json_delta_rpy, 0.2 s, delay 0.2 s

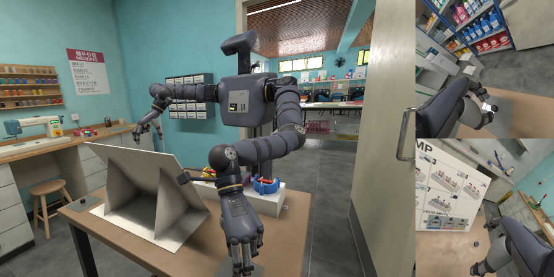R 539 -217 214, 1 0 -100, 93 -37 1, 88, tips 15 -5 124, 24 98 126, 6 98 125, -10 40 66, -22 39 59. L 717 360 56, -1 0 -100, -58 -81 0, 29, tips 15 -25 124, 23 -69 125, 6 -69 125, -10 -40 66, -21 -39 60. Base. Camera 994 553 415, -72 -65 -25, -65 75 -7

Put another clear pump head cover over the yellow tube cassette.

{"left": {"position": {"x": 0.0, "y": -0.3, "z": -13.7}}}
